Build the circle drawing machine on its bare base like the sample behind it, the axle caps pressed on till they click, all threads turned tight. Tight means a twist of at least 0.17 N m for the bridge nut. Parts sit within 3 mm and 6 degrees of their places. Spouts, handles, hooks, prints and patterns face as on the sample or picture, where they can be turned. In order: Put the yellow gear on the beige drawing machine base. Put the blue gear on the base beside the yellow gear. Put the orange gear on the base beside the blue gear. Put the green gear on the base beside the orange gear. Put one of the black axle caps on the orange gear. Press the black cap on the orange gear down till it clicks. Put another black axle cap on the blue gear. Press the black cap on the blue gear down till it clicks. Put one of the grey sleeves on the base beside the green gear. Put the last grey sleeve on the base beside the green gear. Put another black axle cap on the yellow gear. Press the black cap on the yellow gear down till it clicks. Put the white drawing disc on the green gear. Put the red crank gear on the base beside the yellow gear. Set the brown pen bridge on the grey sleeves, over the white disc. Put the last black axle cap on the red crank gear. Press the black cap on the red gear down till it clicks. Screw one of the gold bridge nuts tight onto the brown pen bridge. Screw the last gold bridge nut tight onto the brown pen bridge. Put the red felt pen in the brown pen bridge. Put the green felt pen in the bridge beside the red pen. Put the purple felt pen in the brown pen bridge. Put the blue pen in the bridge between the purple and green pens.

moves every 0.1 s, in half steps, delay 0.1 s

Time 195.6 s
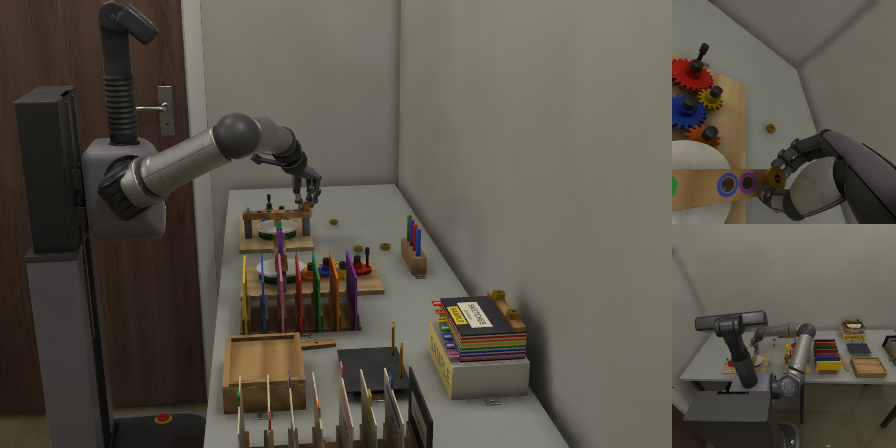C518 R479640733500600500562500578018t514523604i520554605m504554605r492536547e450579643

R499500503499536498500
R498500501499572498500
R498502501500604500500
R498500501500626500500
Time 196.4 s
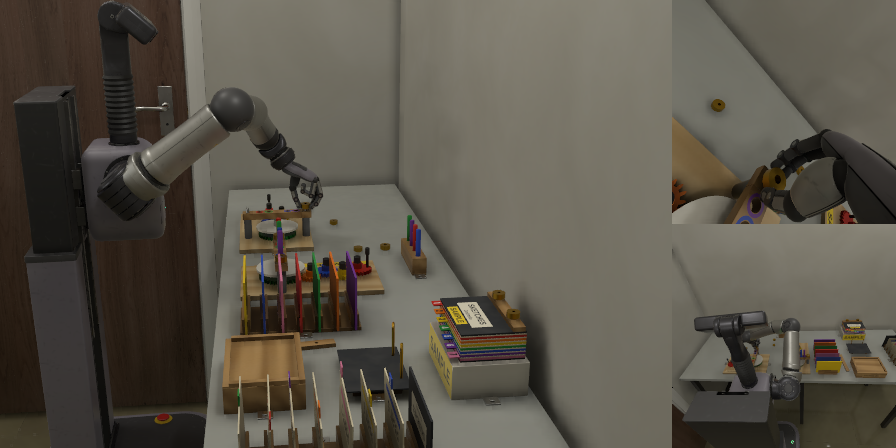C518 R480641733499600500600501492018t512523604i520553605m504553605r492536547e446569662

hold
hold
hold
hold
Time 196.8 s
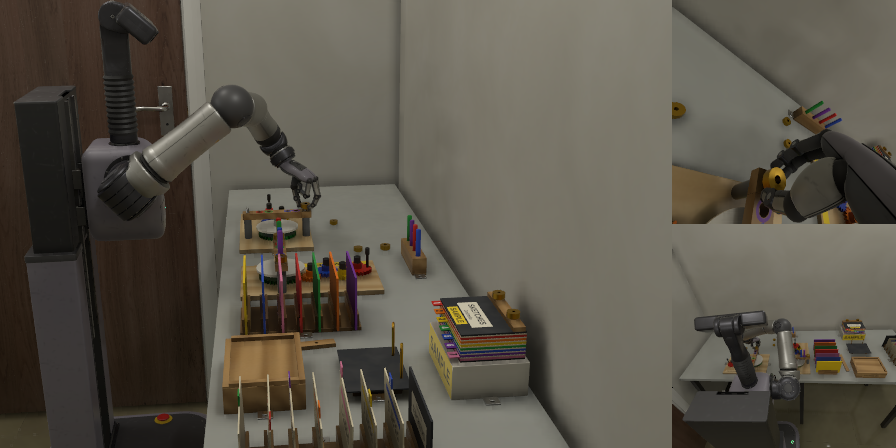C518 R479641733500600500591500459018t512523604i520553605m504553605r492536547e444570673

hold
Rt502507498i500497499m500496498
R498498501t500499500i500499500m500499500
Rt500498500i500502500m500501500
R500496500t500497500i500503500m500503500
R509498496t500497500i500504500m500504500
R519498492t500494500i500508500m500509500r500499502
R525500498t501495500r500499504
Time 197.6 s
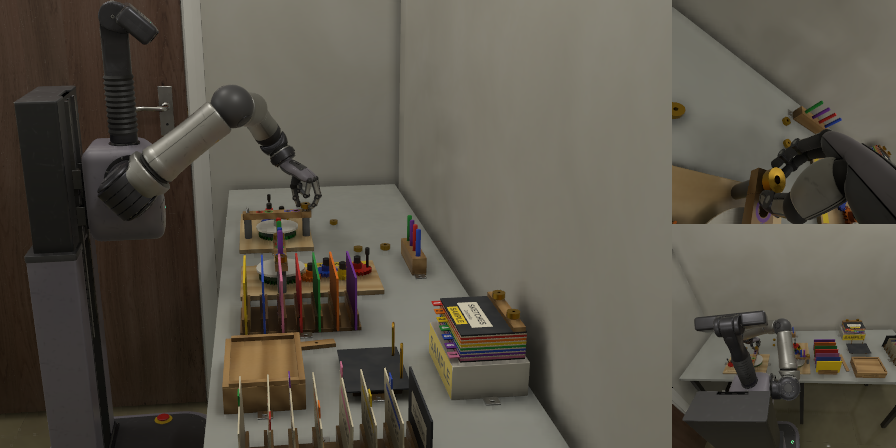C518 R480640733500600500591500459024t511520604i520557605m504557605r492536547e444570673

R525500505m501505500r500499504
R524500508r500499505
R528500506t502504500r500499504
R530500495t503506500r500499503
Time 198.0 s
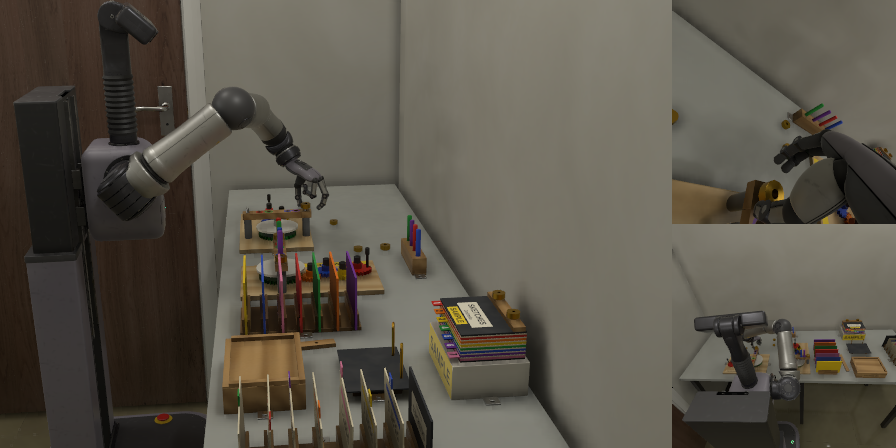C518 R483640733500600500591500459041t511510604i520563605m505564606r492535552e445571673

R531500485t503509500r500500502
R524500475t501511500r500500501
R514500470t498512500
R499498469t495510499
